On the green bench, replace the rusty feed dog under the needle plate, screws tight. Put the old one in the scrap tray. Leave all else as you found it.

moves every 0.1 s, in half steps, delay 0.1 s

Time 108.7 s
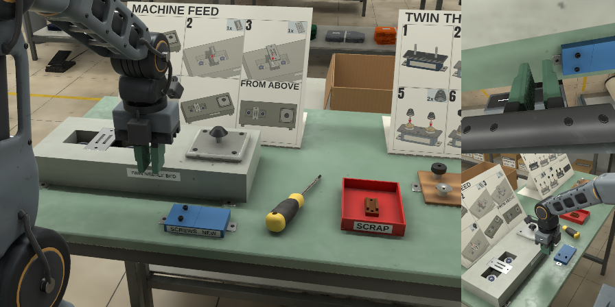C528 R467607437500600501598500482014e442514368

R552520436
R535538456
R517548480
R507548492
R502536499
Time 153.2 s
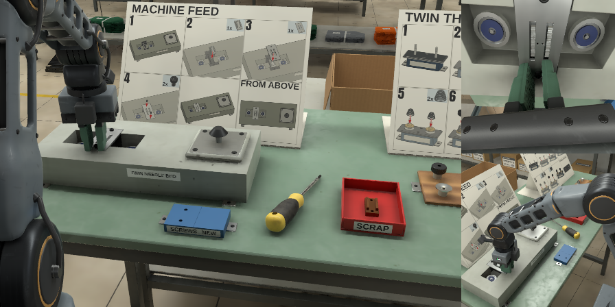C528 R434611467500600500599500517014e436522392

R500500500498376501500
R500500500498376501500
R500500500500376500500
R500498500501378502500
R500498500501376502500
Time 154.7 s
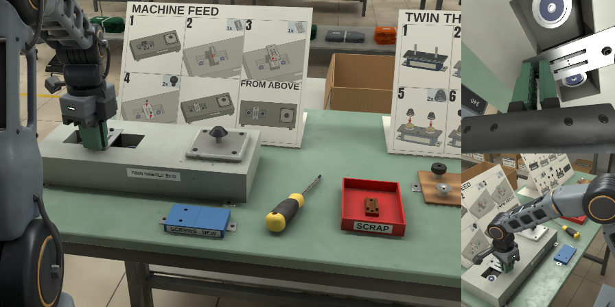C528 R434611467500600500551500586008e436522392

R502500499500624500500
R500500497499624498500
R500500497499624498500
R499500498500622500500
R499500498500624500500
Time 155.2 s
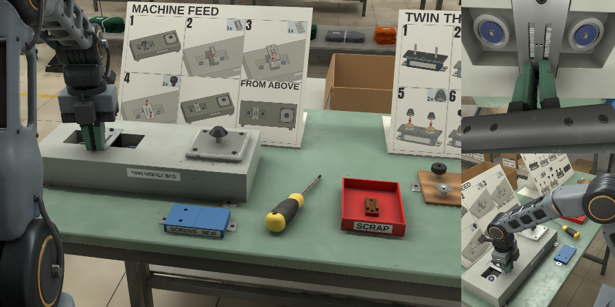C528 R434611467500600500600500492008e436522392

R499500498500624500500
R499500498500624500500
R499500498500622500500
R499500498500622500500
R499500498500622500500
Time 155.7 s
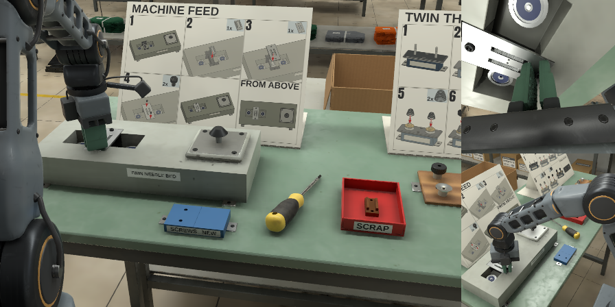C528 R435611467500600500536500407008e436522392

R499500498500624500500
R499500498500622500500
R500500500500616500510
R500500500500572500506
hold
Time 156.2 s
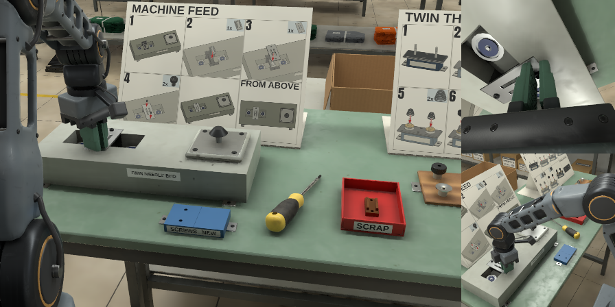C528 R434611467500600500434500425008e436522392

hold
hold
hold
hold
hold
R500500500500450500500
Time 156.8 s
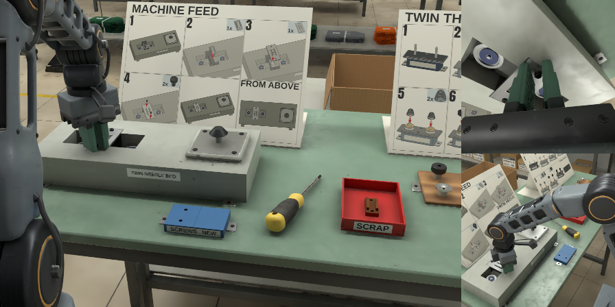C528 R434611467500600500426500432014e436522392

R500500500498402501500
R500500500498378501500
R500500500501378502500
R500500500501378502500
R500500500500378500500
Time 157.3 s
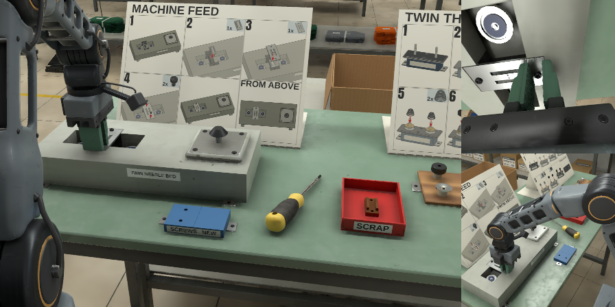C528 R434611467500600500496500400014e436522392

R500500500500376500500
R500500500500376500500
R500500500500376500500
R500500500500376500500
R500500500498376501500
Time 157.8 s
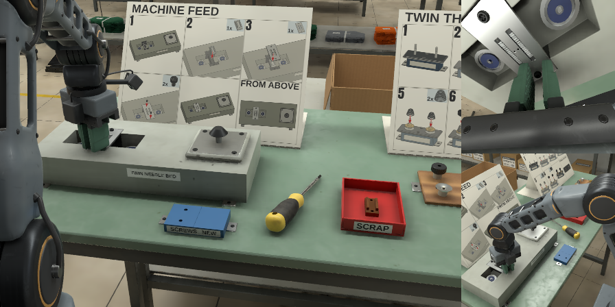C528 R434611467500600500588500452014e436522392

R500498500498378501500
R500500500500378500500
R500500500500378500500
R500500500500376500500
R500500500500376500500
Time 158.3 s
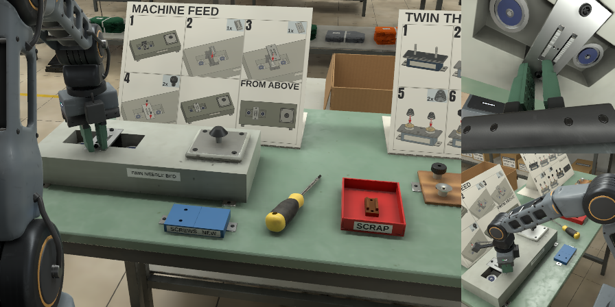C528 R434611467500600500582500557014e436522392

R500500500501378502500
R500498500501378502500
R500500500500378500500
R500500500500386500486
R500500500500428500500
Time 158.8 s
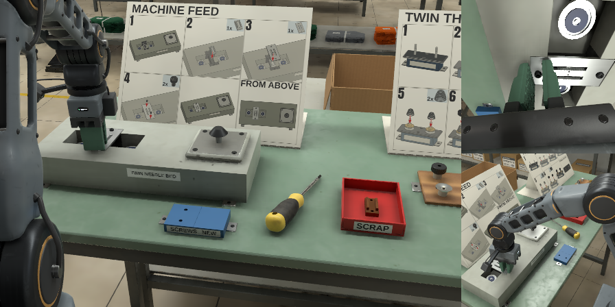C528 R434611467500600500485500599014e436522392

R502500499500482500500
R502500499500546500500
R500500500500594500500
R500500500499620498500
R500500500499624498500
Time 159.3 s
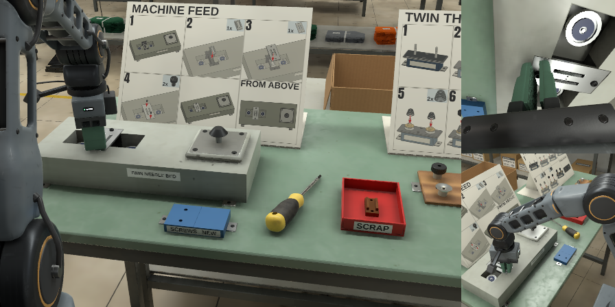C528 R434611467500600501487499599008e436522392

R500500500500624500500
R500500500500622500500
R500500500500622500500
R502500499500624500500
R502500499500624500500
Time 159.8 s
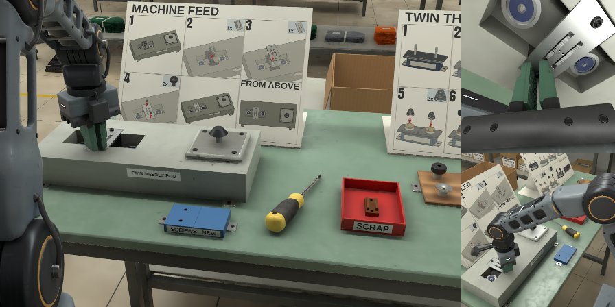C528 R434611467500600500583500555008e436522392

R499500498500624500500
R499500498500622500500
R499500498500624500500
R499500498500624500500
R499500498500622500500
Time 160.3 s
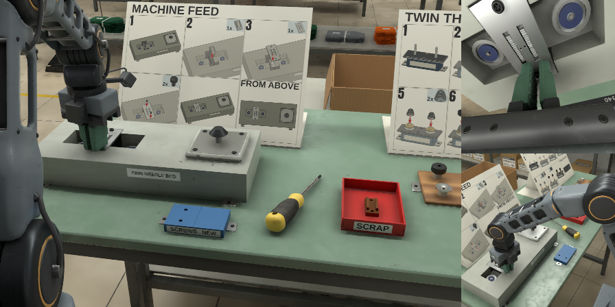C528 R434611467500600500586500449008e436522392

R499500498500622500500
R499500498500624500500
R499500498500624500500
R499500498500624500500
R500500500500624500500
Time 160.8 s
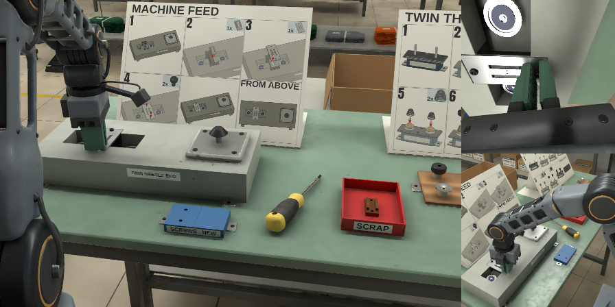C528 R434611467500600500493500400008e436522392

R500500500500614500510
R500500500500572500506
R500500500500518500500
R500500500500454500500
R500500500500404500500
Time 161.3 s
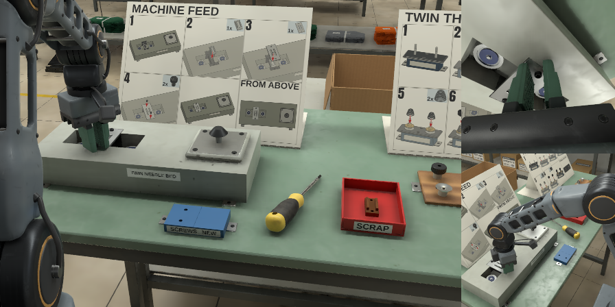C528 R434611467500600500427500431018e436522392

R500500500498380501500
R500500500498376501500
R500500500500376500500
R500498500501376502500
R500498500501376502500
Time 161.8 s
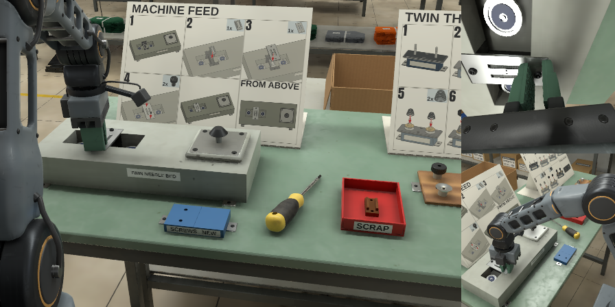C528 R434611467500600500517500402014e436522392

R500500500500376500500
R500500500500376500500
R500500500500378500500
R500500500500376500500
R500500500500378500500
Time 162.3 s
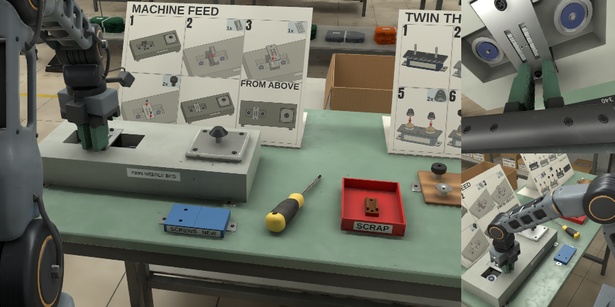C528 R434611467500600500596500473014e436522392

R500500500498376501500
R500500500500378500500
R500500500500378500500
R500500500500376500500
R500500500500378500500
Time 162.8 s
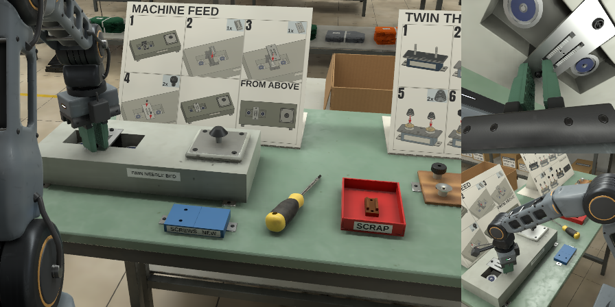C528 R434611467500600500567500574014e436522392

R500500500500376500500
R500498500500376500500
R500500500500384500486
R500500500500428500500
hold
